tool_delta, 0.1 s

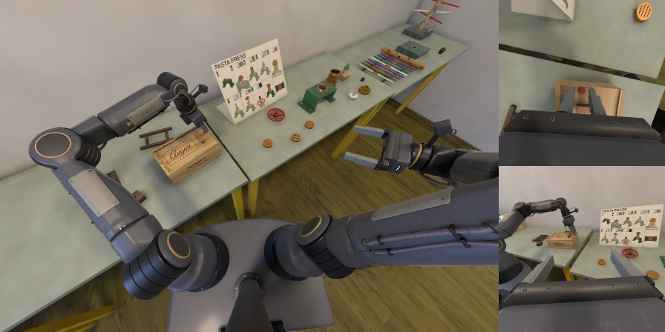R 299 376 300, -84 21 49, 52 6 85, 110. L -200 538 509, 17 97 15, 66 0 -75, 26. Base. Camera 650, 0 86 51, 100 0 0

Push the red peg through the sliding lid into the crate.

R500500500 L503508457 B500500500
